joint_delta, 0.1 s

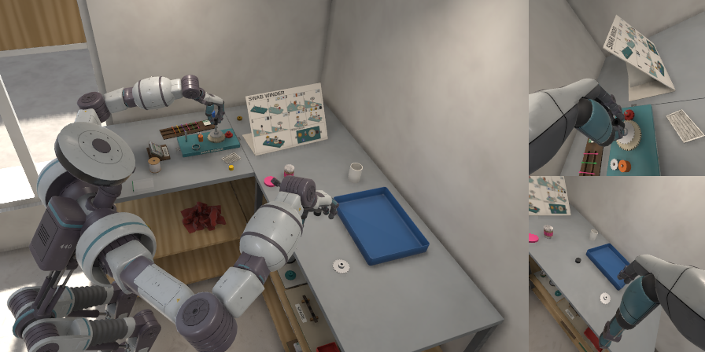R joints 36 109 19 108 99 -67 26, 661 -496 315, 0 0 -100, 100 0 0, 119, tips 21 -14 152, 30 130 154, 6 130 155. L joints 129 61 -81 95 68 -72 42, 861 394 157, 1 -1 -100, -99 -11 -1, 11, tips 21 -41 153, 35 -72 155, 9 -72 154. Torso joints 269. Base. Camera -129 -1147 1387, 49 57 -66, 78 -63 4

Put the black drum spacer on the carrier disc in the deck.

R500500500500500500500500 L494495503468494509480489t503489497i498506498m500503498 B500500500
